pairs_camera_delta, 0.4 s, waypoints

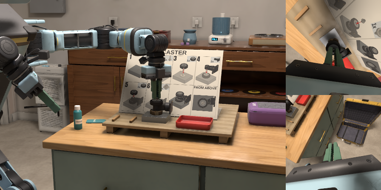R -249 35 1101, 62 71 35, 28 21 -93, 4. L 54 2 1547, 1 98 22, 90 -10 42, 8. Base. Camera 1154, -1 -97 -23

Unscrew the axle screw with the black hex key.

R: position x=+0 y=+1 z=+0 grip=-4 | L: position x=+0 y=+0 z=+0 rotation rx=+0.1 ry=-0.1 rz=+0.0 grip=+12 | base forward=+0 left=+0 turn_left=+0.0
